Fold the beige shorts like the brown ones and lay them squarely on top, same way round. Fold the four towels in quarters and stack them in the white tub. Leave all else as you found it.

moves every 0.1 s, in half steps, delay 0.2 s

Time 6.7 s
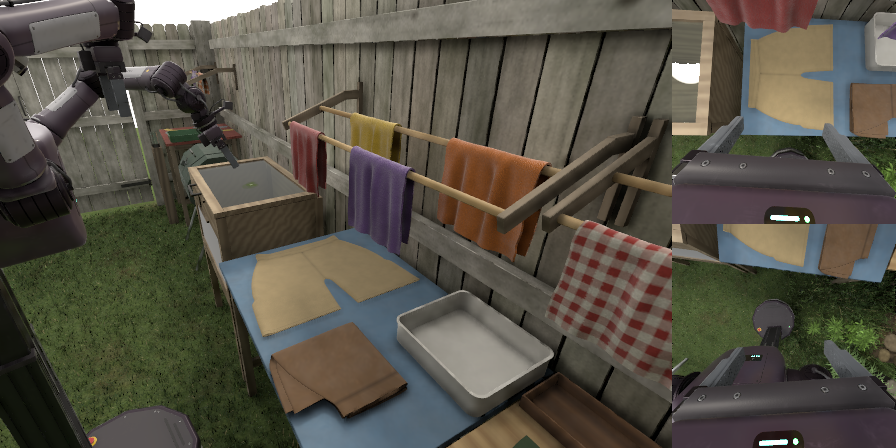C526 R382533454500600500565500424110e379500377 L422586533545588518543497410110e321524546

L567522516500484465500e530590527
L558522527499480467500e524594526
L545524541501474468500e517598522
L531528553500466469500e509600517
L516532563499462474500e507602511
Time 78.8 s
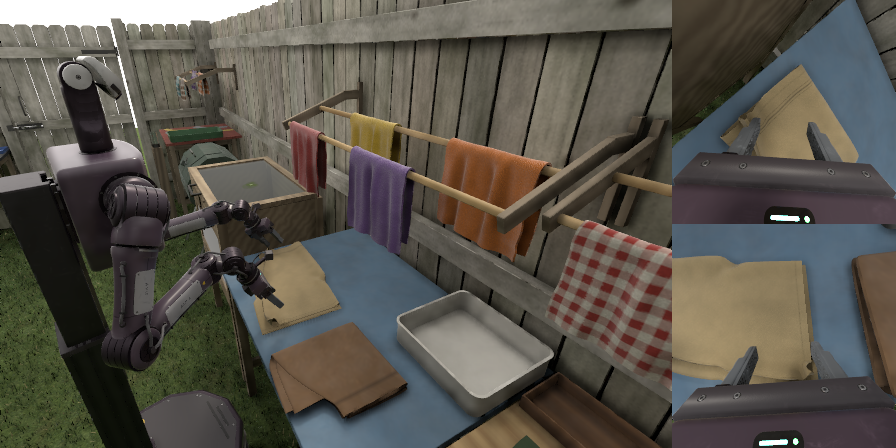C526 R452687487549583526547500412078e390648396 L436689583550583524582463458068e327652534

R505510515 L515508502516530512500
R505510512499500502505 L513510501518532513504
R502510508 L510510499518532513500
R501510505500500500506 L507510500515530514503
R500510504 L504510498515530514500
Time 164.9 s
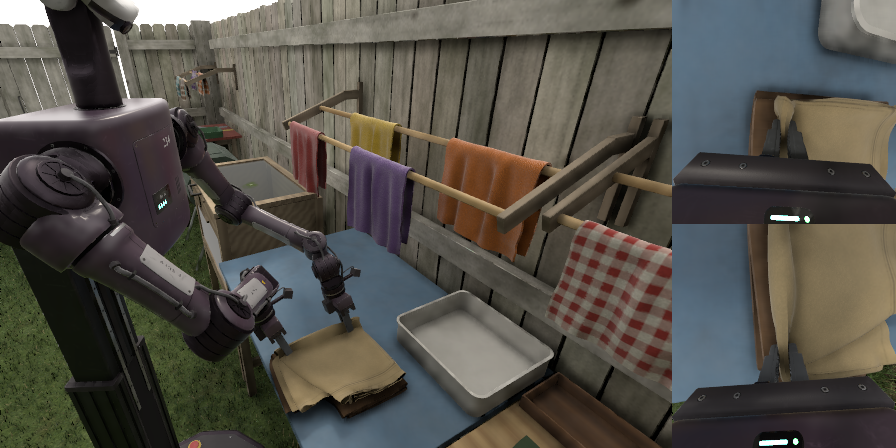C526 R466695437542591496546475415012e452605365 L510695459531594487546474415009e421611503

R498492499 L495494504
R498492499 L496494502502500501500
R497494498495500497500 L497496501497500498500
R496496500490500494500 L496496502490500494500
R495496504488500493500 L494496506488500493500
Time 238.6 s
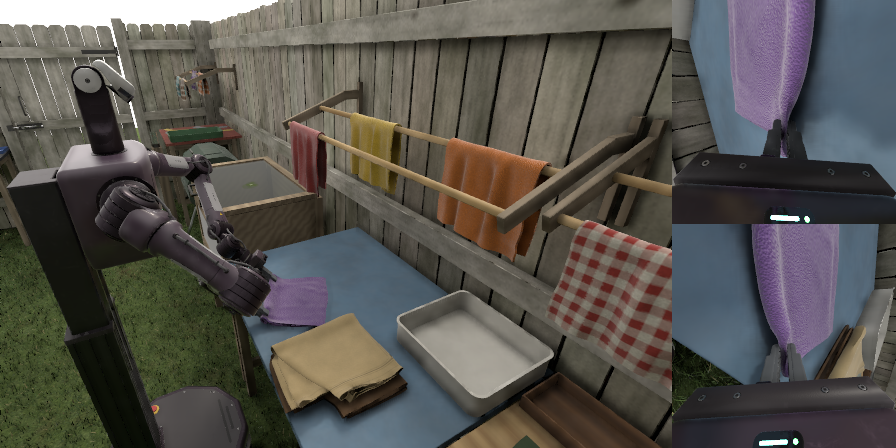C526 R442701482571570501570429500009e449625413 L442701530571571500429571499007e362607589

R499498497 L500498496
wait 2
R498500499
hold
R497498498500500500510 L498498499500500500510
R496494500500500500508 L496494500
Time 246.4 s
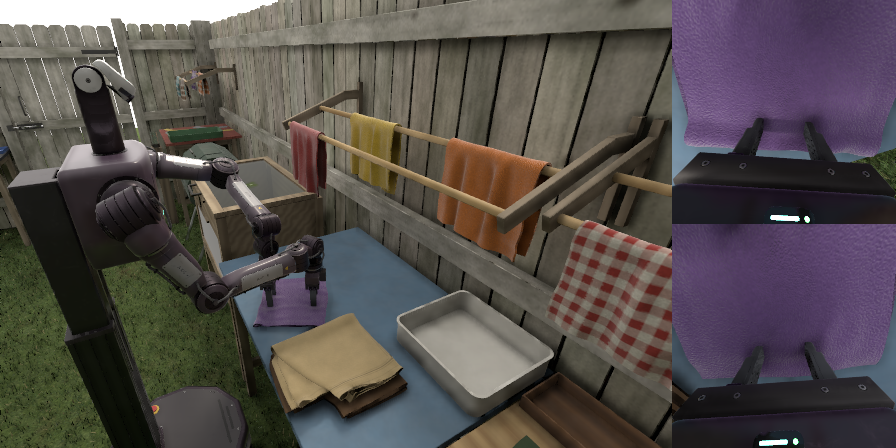C526 R480704506501600500499500600056e413649446 L442704506500600500501500400056e399601556

hold
R498504499500500500496 L497506501500500500496
hold
L497504501
hold
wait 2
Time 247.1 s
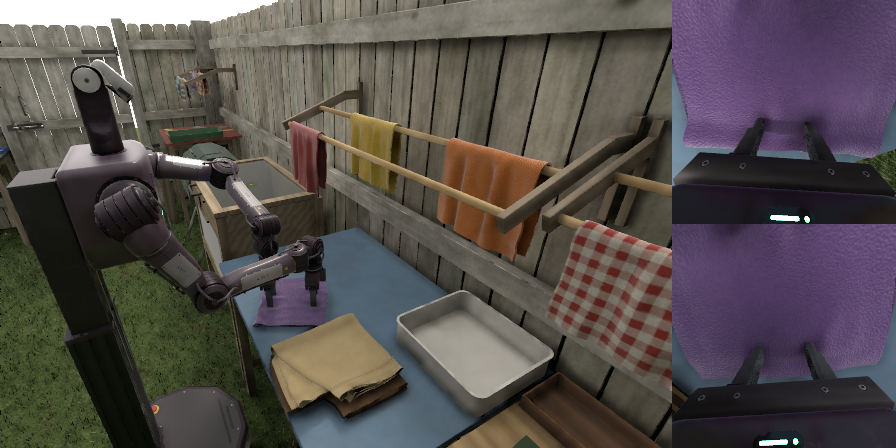C526 R481704506501600500499500600052e413649446 L443704506501600500501500400052e399601556

R498504499500500500495 L497504501500500500496
hold
hold
R498504499500500500496 L497504501502500501495
hold
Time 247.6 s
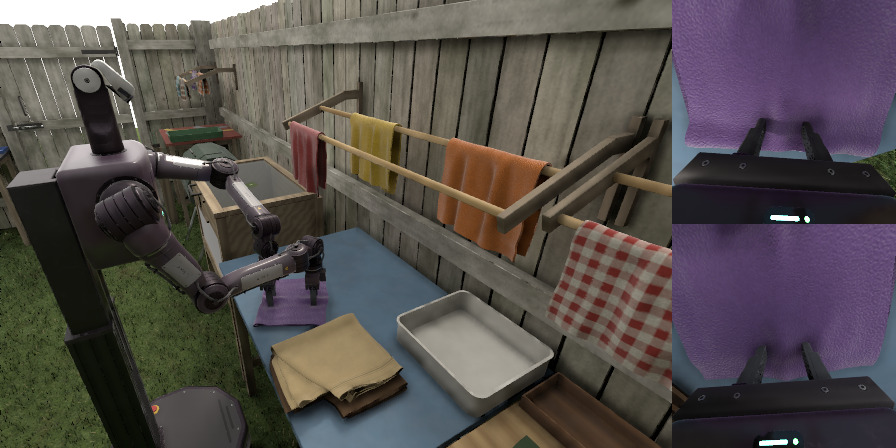C526 R481704507501600500499500600048e413649446 L443704506501600500500500400049e399601556

hold
R497504498500500500496 L497504501499500502496
hold
hold
R497506498499500502495 L497504501500498500495
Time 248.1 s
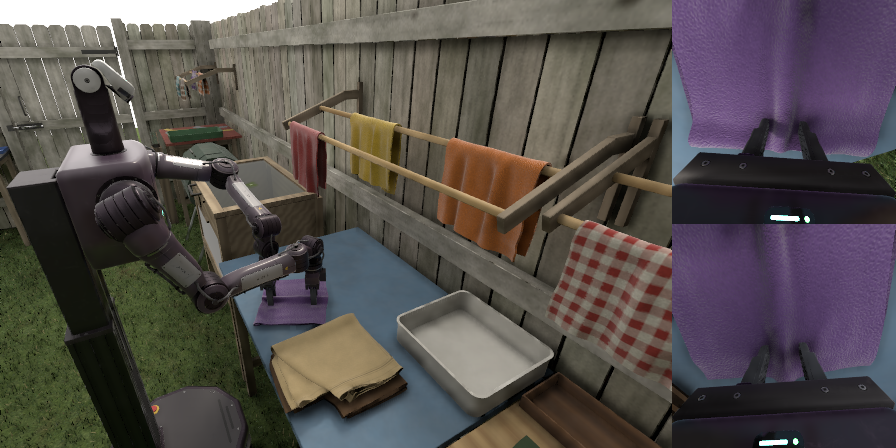C526 R481704507501600500499500600040e413649446 L443704506500600500500500400040e399601555

hold
L496504500500500500500
R498504499500500500496 L496504500500500500496
hold
hold
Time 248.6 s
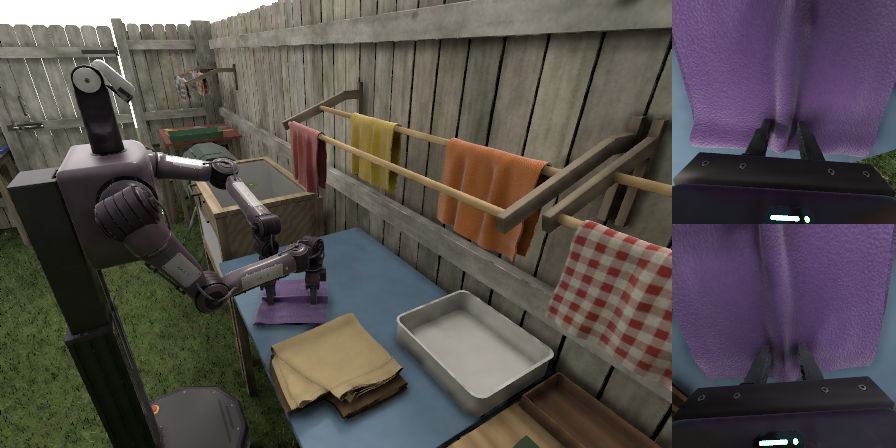C526 R481704507500600500499500600032e413649446 L443704506500600500501500400032e399601555

R497506498500502500496 L497504501500500500496
hold
hold
R497504498500500500495 L497504501500500500495
hold
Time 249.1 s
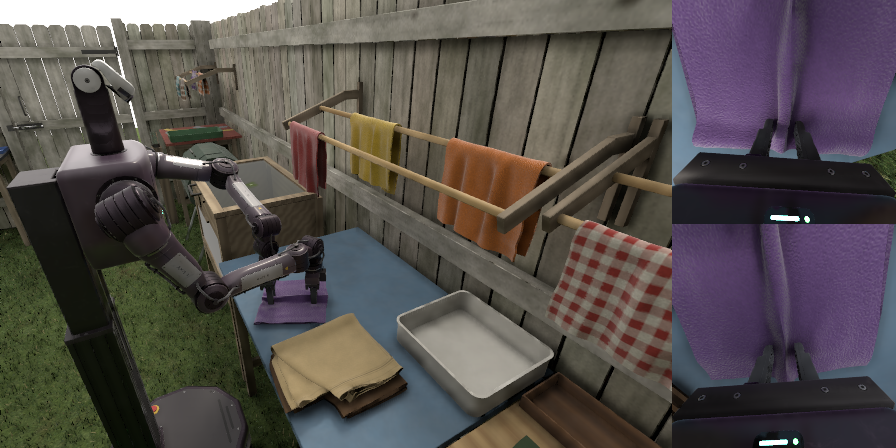C526 R481704507501600500500500600029e413649446 L443704506500600500501500400029e399601556

hold
R497506498500500500495 L497504501500500500495
hold
hold
R498504499499500502495 L497504501502500501495
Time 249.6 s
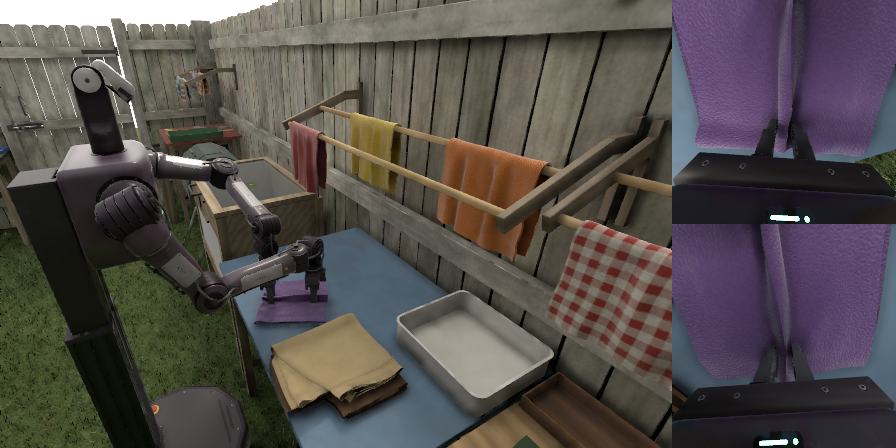C526 R481704507501600501500499600020e413649446 L443704506501600500501500400020e399601556

hold
hold
hold
R497506498498500499495 L496504500500500500495
hold
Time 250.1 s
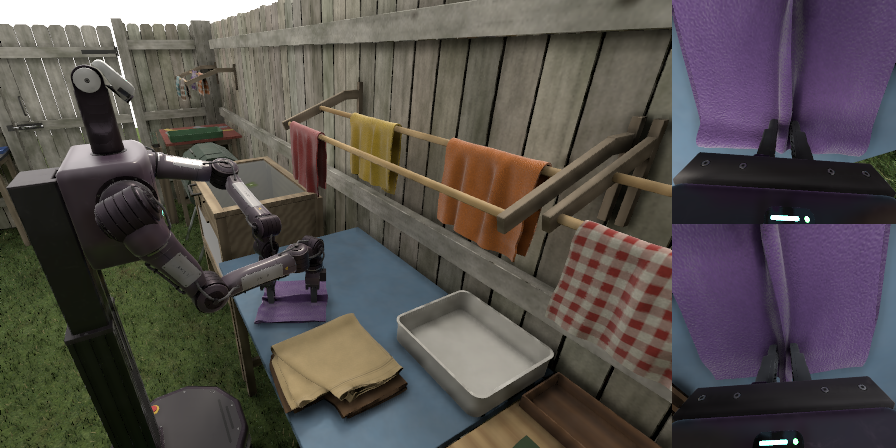C526 R481704507500600500499500600016e413649447 L443704506500600500501500400017e399601555

R497504498500500500500
hold
R497506498500500500495 L496504500499500502494
hold
R498504499500500500496
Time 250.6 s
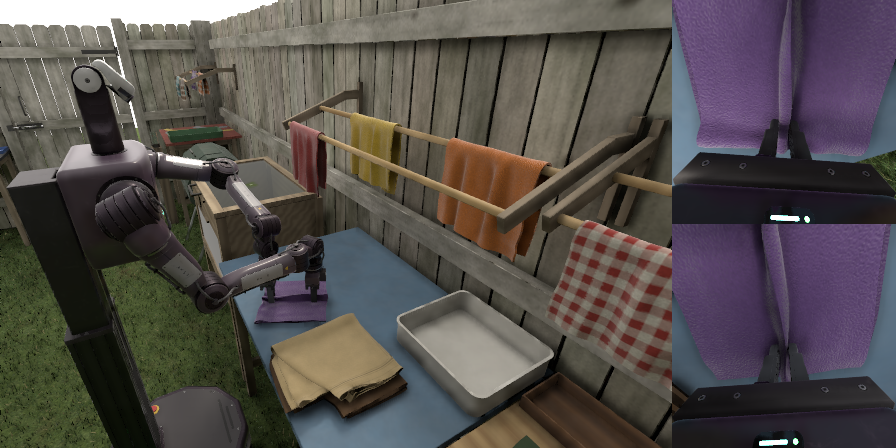C526 R481704507501600500499500600009e413649446 L443704506500600500501500400012e399601555

hold
L497504498500500500495
hold
R497506498500500500497
R497506498500500500497
R497504498500500500497
hold
R498506499499502502497
R499506497499502502497
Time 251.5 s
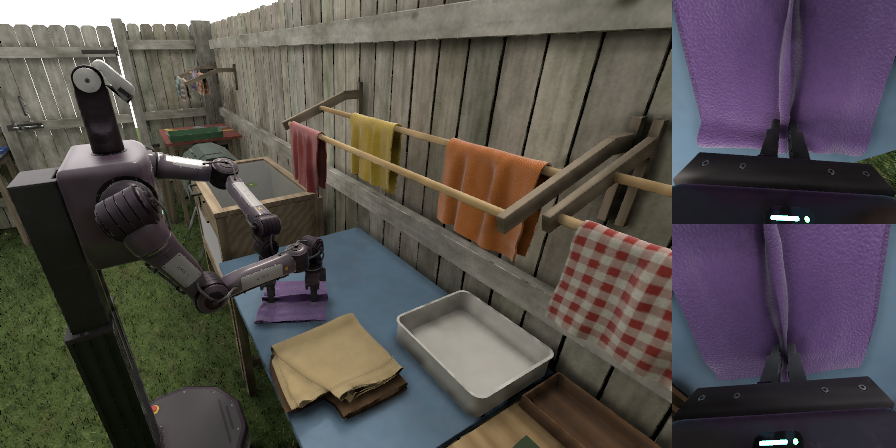C526 R481704507501600500499500600008e413649446 L443704506500600500500500400011e399601555

R497504498500500500497
R497504498500500500497
R498506496500500500497
R498504496
R497496498 L497496498
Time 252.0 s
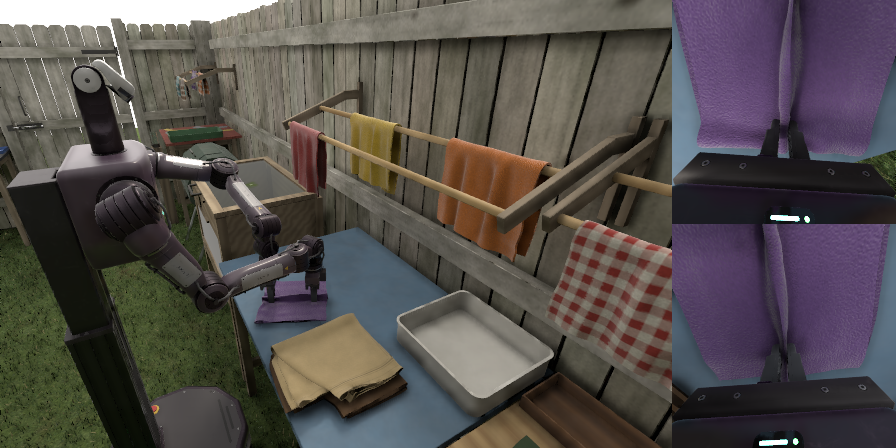C526 R481704507500600500499500600008e413649446 L443704506500600500500500400011e399601555

R497490498500500500497 L497490498e503490499
R498484499500500500497 L497484498
R498478499500500500497 L497480498
R498476499500502500497 L497476501
R498474499500502500497 L497474501
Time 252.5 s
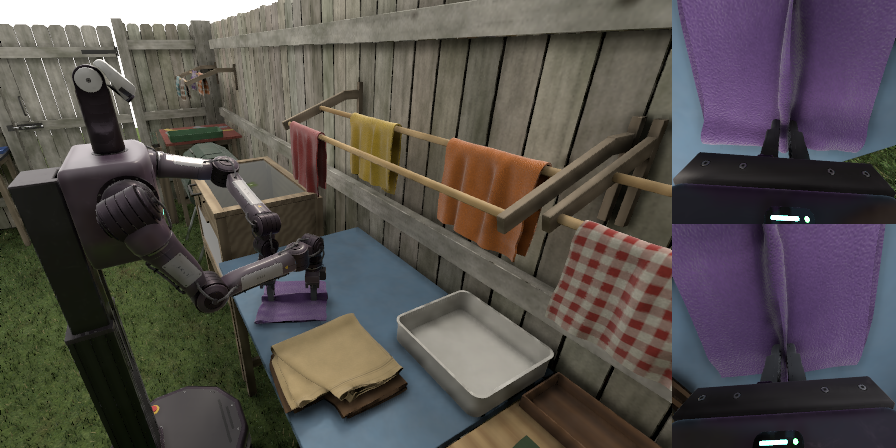C526 R481701506500600500499500600008e413649447 L443701506500600500500500400011e400599556

R497472501498500499497 L497472501
R497470501 L497472501
R498468499 L497470501
R498466499 L497466498
R498464499 L498462499
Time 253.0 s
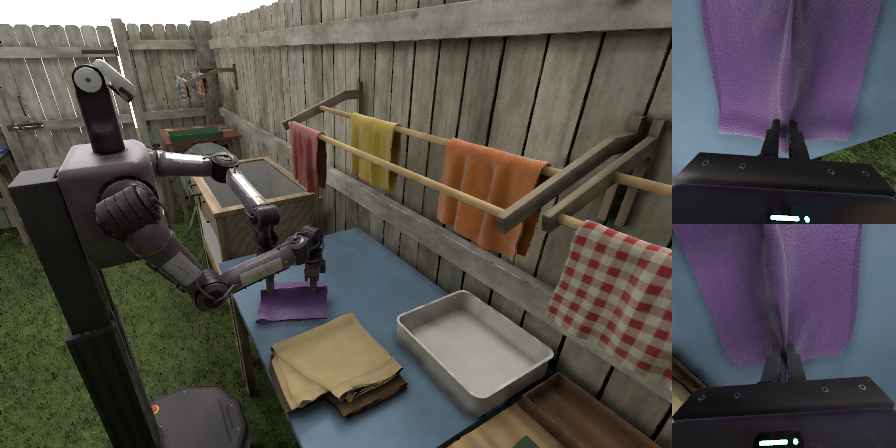C526 R480694506501600500499500600008e412649448 L442694506500600500500500400011e399595558

R498462499 L497462501
R497458501 L497460501e502474504
R497456501 L497458501e502470504
R498454499 L497454498e504462500
R498452499 L497452498e502454501
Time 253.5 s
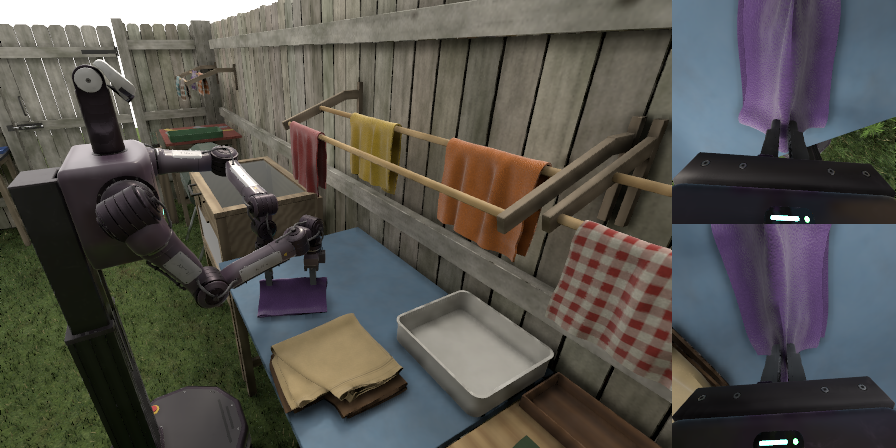C526 R480683507501600500499500600008e412648451 L442683506500600500501500400011e399589560

R497450501 L498450499e503446499
R497454501 L497456501e501452494
R497474498 L496476500e500474500
L498492499
hold
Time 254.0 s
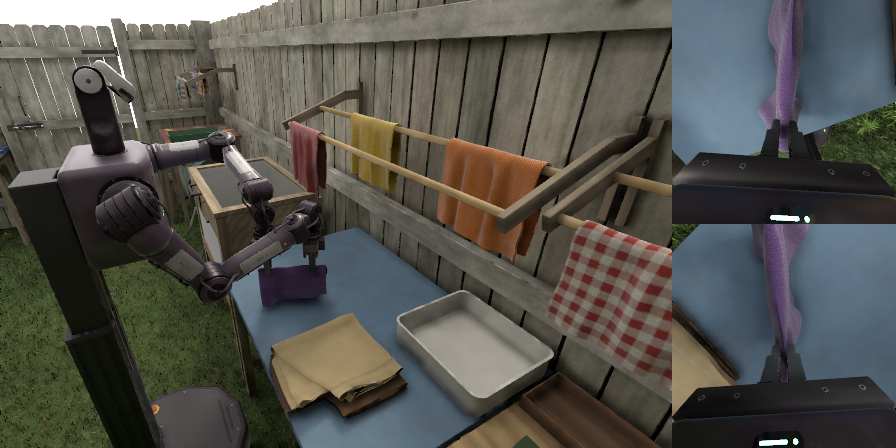C526 R480672506501600500499500600008e413646454 L442672506500600500500500400011e400577560

hold
L497498501
hold
hold
hold
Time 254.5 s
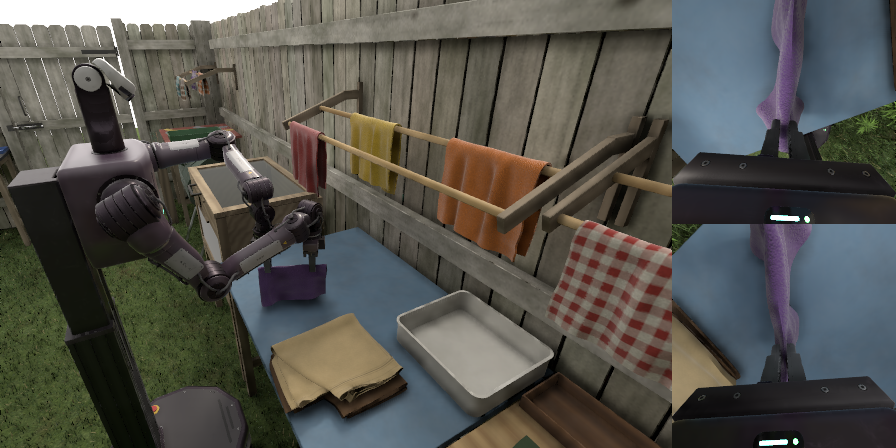C526 R480672506500600499499501600008e413646454 L442672506500600500500500400011e400577560

hold
hold
hold
hold
hold
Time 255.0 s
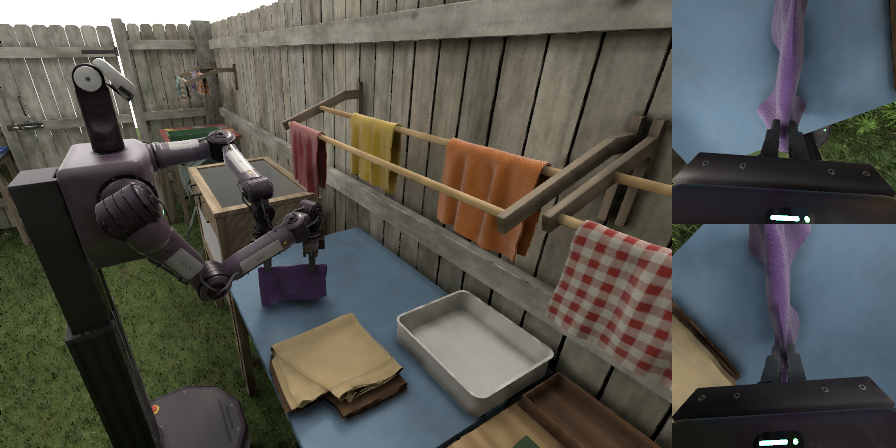C526 R480672506500600499499501600008e413646454 L442672506500600500500500400011e400577560

hold
hold
hold
hold
hold
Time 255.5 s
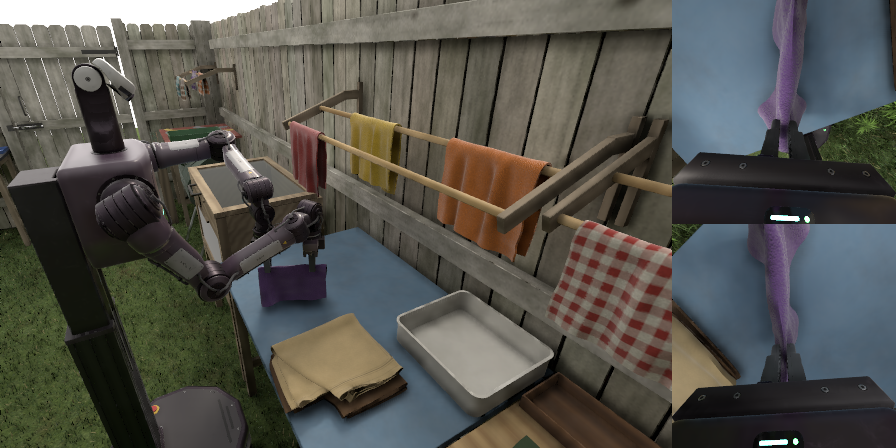C526 R480672506500600499499501600008e413646454 L442672506500600500500500400011e400577560

hold
hold
hold
hold
hold
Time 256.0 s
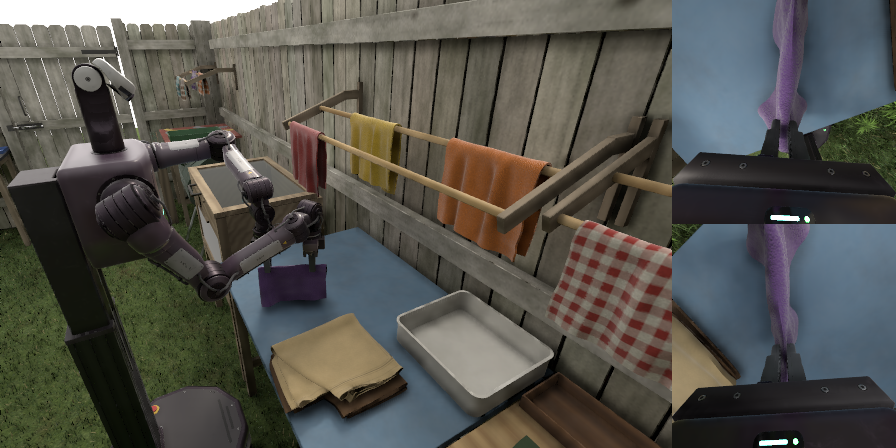C526 R480672506500600499499501600008e413646454 L442672506500600500500500400011e400577560

hold
hold
hold
hold
hold
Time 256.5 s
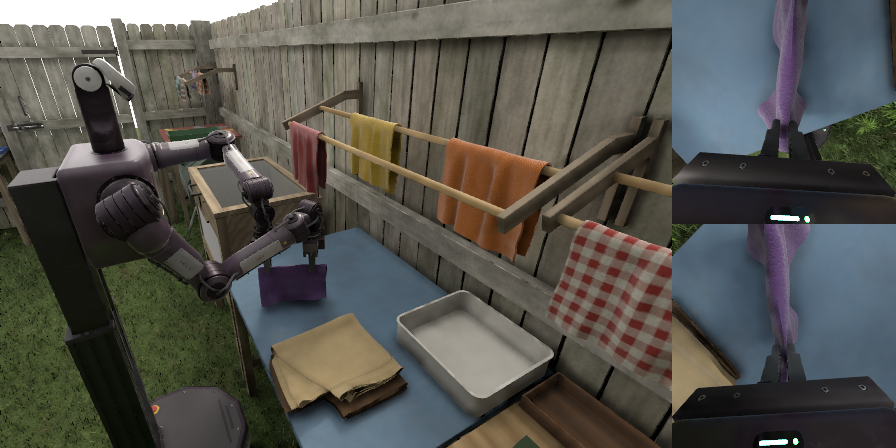C526 R480672506500600499499501600008e413646454 L442672506500600500500500400011e400577560

R498492499507510497500e502508492 L504492509504508498500e502480492
R499486497510518494500e499512486 L509486517509516496500e504462486
R499484495510520494500e495510488 L511484521510520494500e502464485
R498484496510520494497e493506491 L511484521510520494500
R498486499510522494500 L511484521511522493500
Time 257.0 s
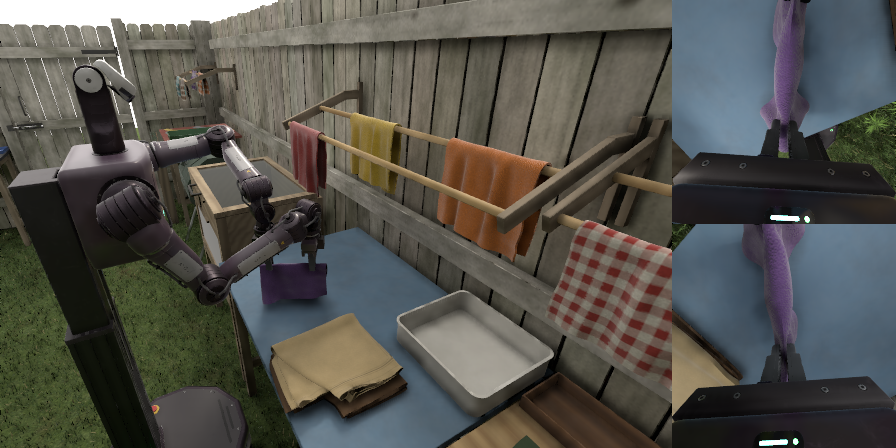C526 R481670506504600505510495599008e412648452 L444670509503600505491505401011e400571558

R498486499510522494500 L510484522511522493500
R499484497510520494497 L511484521510520494500
R499484497512520495500 L513484522512520495500
R500484496512522495500 L511486521512520495500
R500484496510522494500 L511484521511520493500
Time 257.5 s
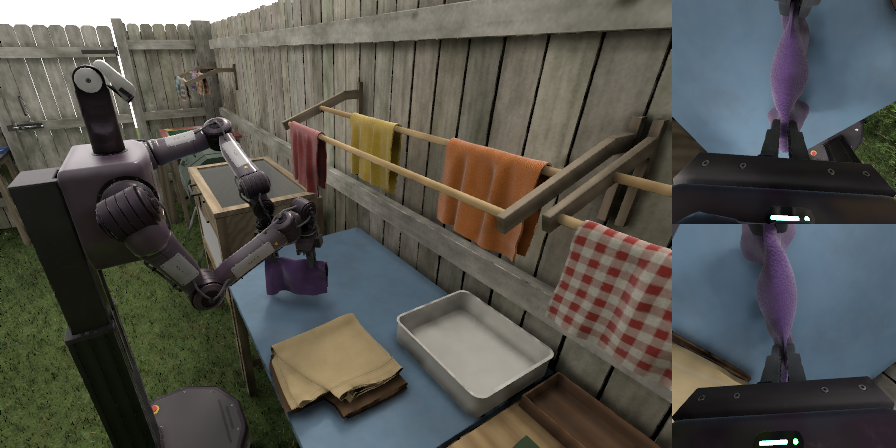C526 R481666506510598514528484595008e408650449 L448666515510599514472516405011e400566557

R499484497510522494500 L511484521511520493500
R498484496510520494497 L511484521510520494500
R499484497510520494500 L514484520510520494492
R499484497511522493500 L511484521510522494500
R500484496510522494500 L511484521510522494500
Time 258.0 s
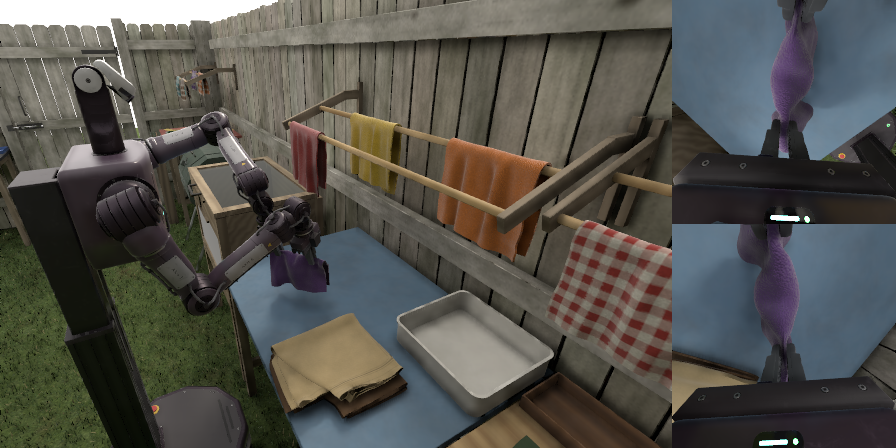C526 R481662505519596521545473585008e406652446 L452662521519596521456527415011e398561557

R500484496510520494500 L512484519510520494500
R500484496510520494500 L512484519510520494500
R499484495510522494500 L511482521511520493496
R499484495512522495500 L511482521511520493500
R499484497513520494500 L512482519510520494500
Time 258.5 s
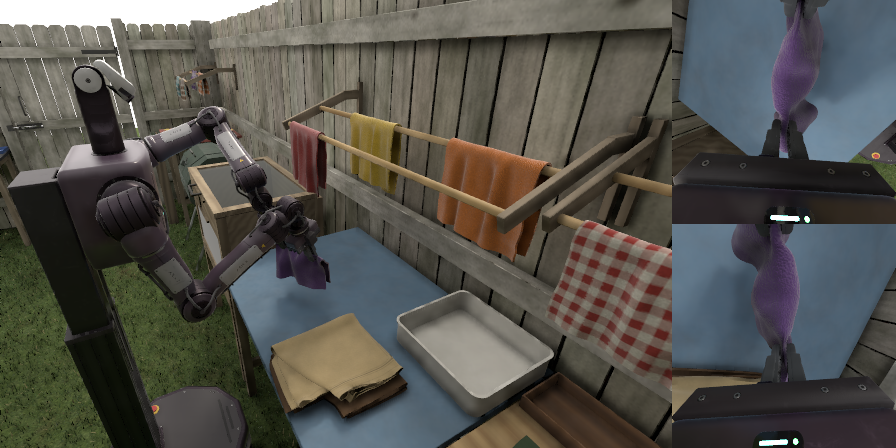C526 R482658503529592525559462571008e405653441 L456658526528592526441538428009e396557558

R499484497511520493500 L512484519510520494500
R500482496510520494500 L512484519510520494500
R500482496510520494500 L512484519510520494500
R499486495510520494500 L510484518510520494500
R498490496507512497500 L506490510507512497500
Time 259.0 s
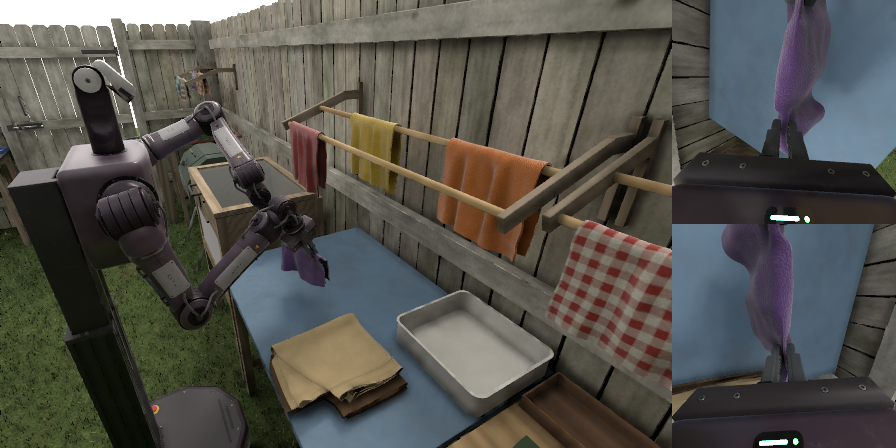C526 R482654502539588528569452555008e405654434 L460654532538588528431547445009e393553560

hold
R498498499500502500497
hold
hold
hold
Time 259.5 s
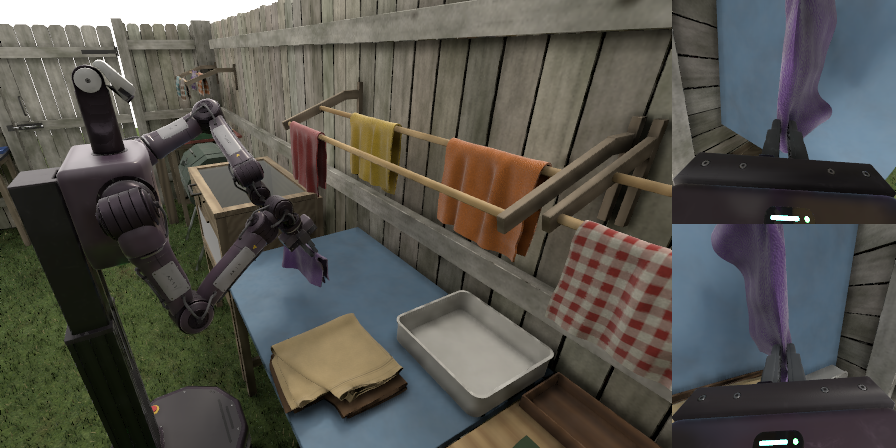C526 R482653502541586528571450549008e406654432 L461653533541587529429550450009e393552560

hold
hold
hold
L497498501
L496498502
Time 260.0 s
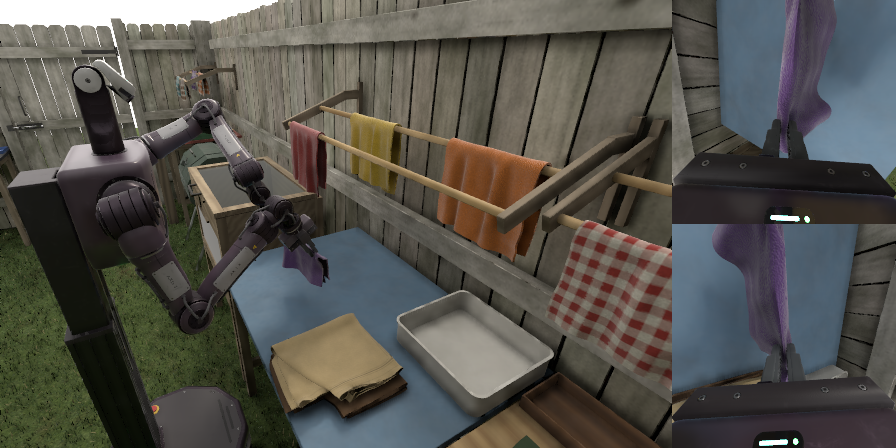C526 R482653502541586528571450549008e406654432 L461653533541587529429550450009e393552560

hold
hold
hold
hold
hold
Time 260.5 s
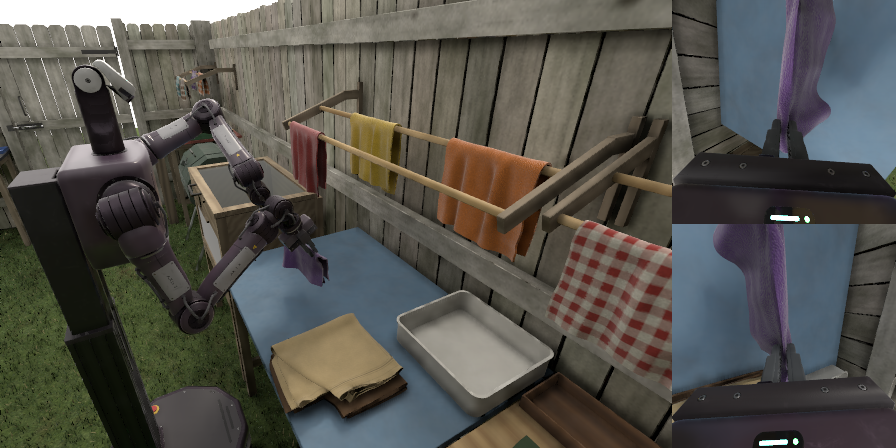C526 R482653502541587528571450549008e406654432 L461653533541587528429550450009e392552561

hold
B502495499
B505488498
B508479497
B511471496
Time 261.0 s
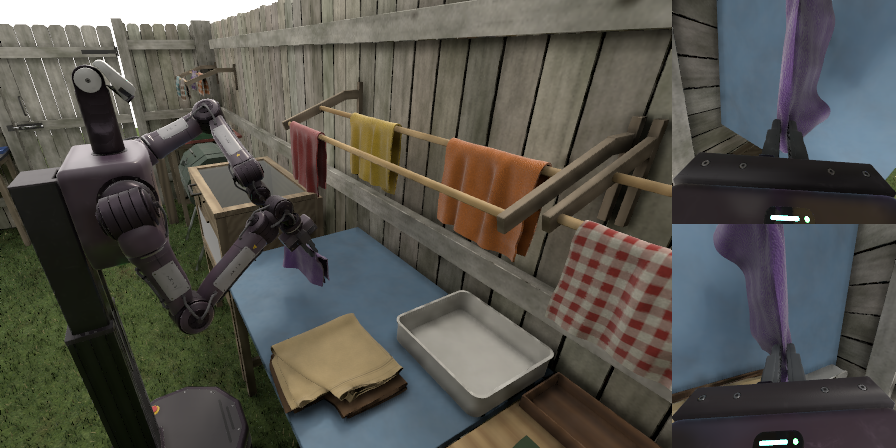C526 R483653501542586528571450549008e408654430 L462653532541587528429550450009e395552559

B514464495
B516458494
R499498497 B518452493
B520447492
B521443492
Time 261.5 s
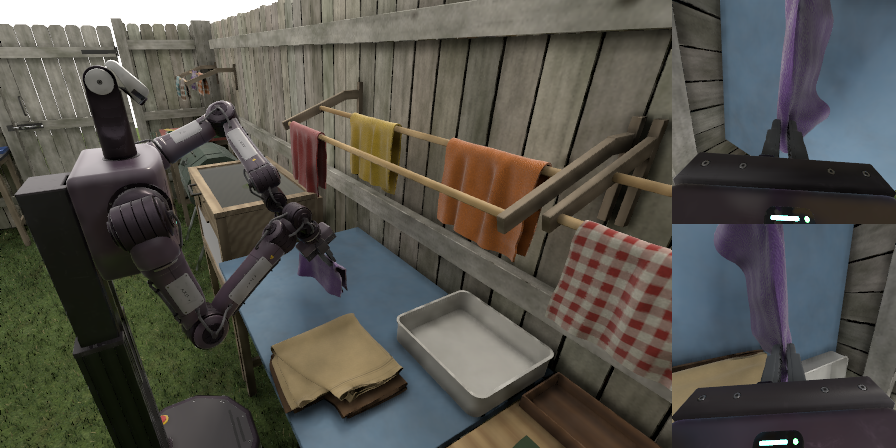C526 R504653481542586527572450548008e424654415 L483653513542587527428550452009e413552544

B522440491
B524438491
B524437491
B524437491
B523438491
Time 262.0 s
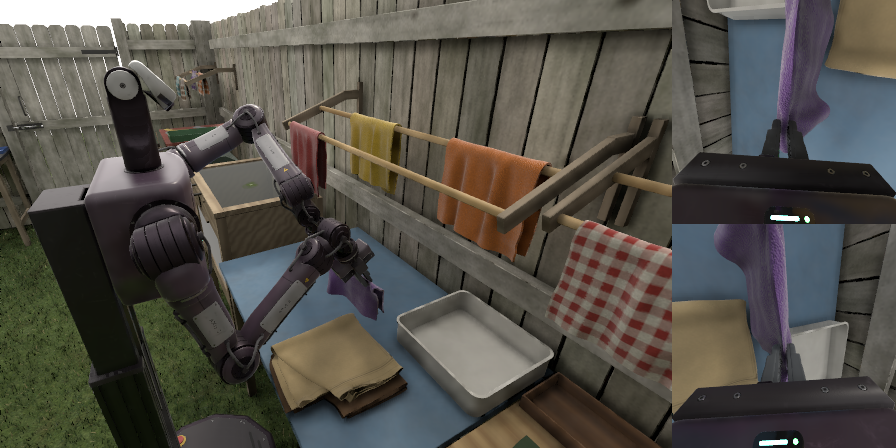C526 R529653454543586526574450545008e449654389 L509653487542587526426550454009e443552518

B522440491
L496498500501500498497 B521444492
B520448492
B518453493
B516459494
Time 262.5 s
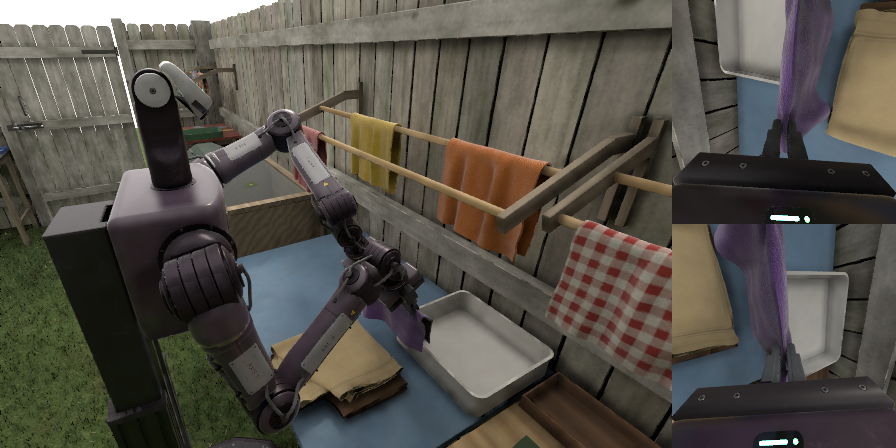C526 R557653423544586525575450543008e472654363 L538653456544586525425550457008e470552492

L495498504 B513466495
L495498504500502500497 B510473496
L495498504500500500497 B507480497
L493498503500500500497 B504489498
hold
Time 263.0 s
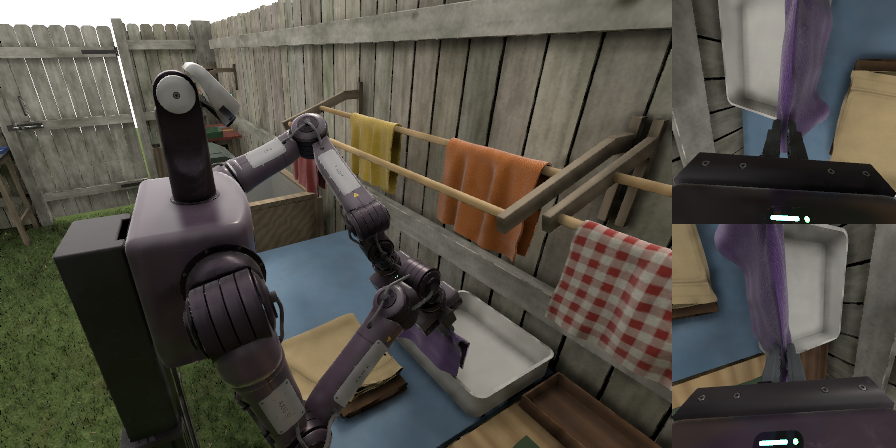C526 R568653410544586524576450541008e485654348 L550653443544587524424550458008e485552478

L495498504500500500497
L495498504500500500497
hold
hold
hold
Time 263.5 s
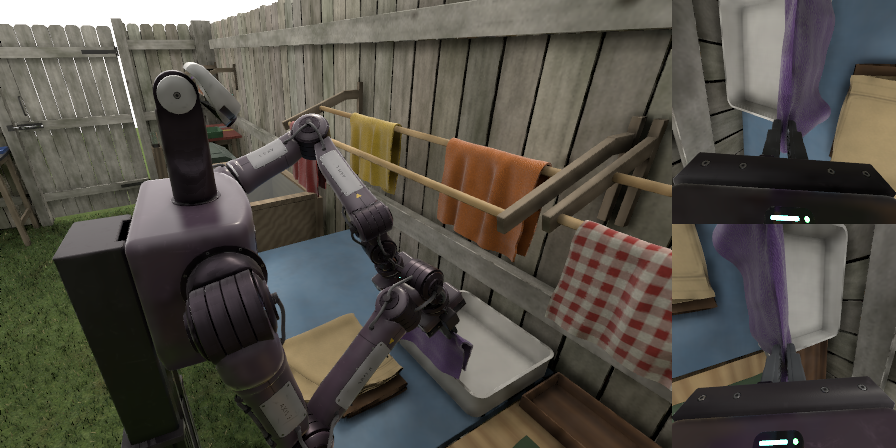C526 R568653410544586524576450541008e485654348 L550653443544587524424550458008e485552477

hold
L497498501500500500497
hold
L497498501501500498497
R500498500 L499498502500500500497
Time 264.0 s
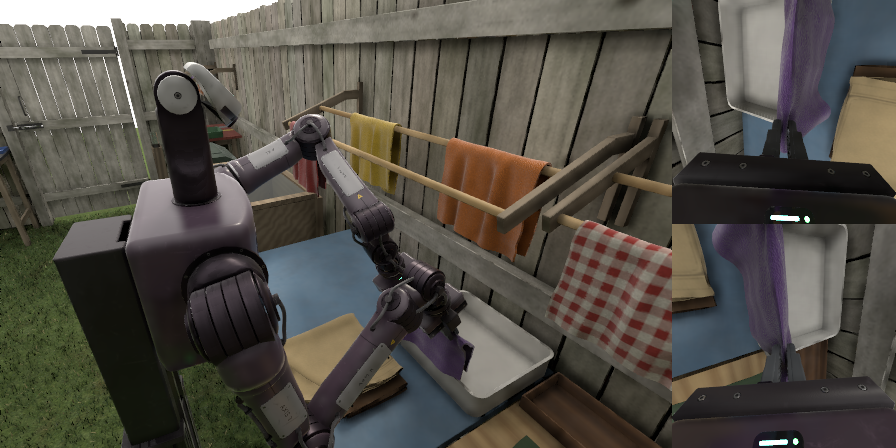C526 R569653409544586524576450541008e485654348 L550653442543587524424550458008e486552477

R515498509502500497500 L515498509501500498497
R535498519503500495500 L535498519503500495500
R546500525503502495500 L544500524504500493497
R547500526504502493500 L547500526504500493497
R547500526504500493500 L547502526504502493497
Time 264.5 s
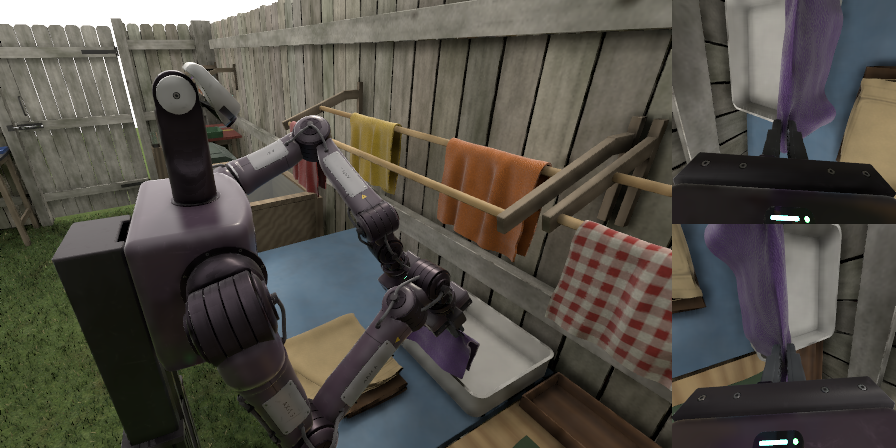C526 R575653412547585525575447541008e489653351 L557653446546585526426553459008e487554477

R548500524504500493500 L547502526504502493497e509512493
R549502527504500493500 L548500529503500490497e511514490
R549502527505500491500 L550502530503500490500e511516490
R551502528505502491500 L553504529504500493500e511526493
R554504530504502493500 L554504530504500493497e512540503
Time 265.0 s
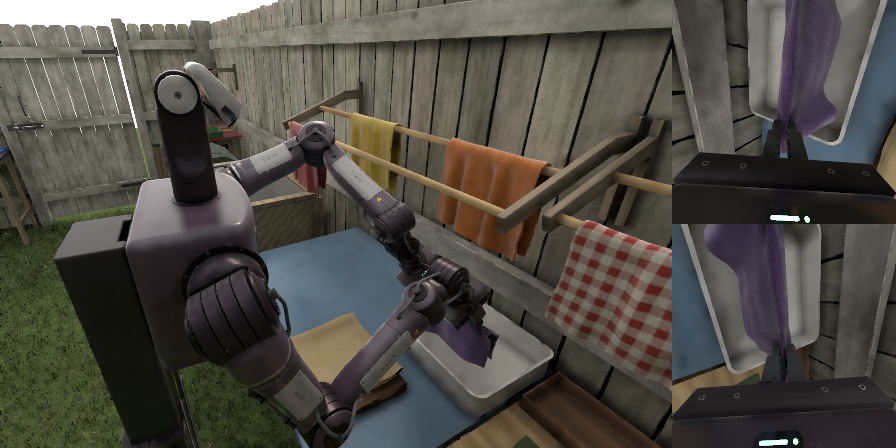C526 R589654420551581528571442539007e495650357 L571654453552581528429559461008e489557475

R558508532505500491500 L558508532506500490500
R563514535505500487500 L562514537505500487500e516546493
R566520537506500485500 L565520536505500487500e516558493
R566524537508500486500 L566524537508500486500e516568489
R560528533508500486500 L561528534508500486497e514570485
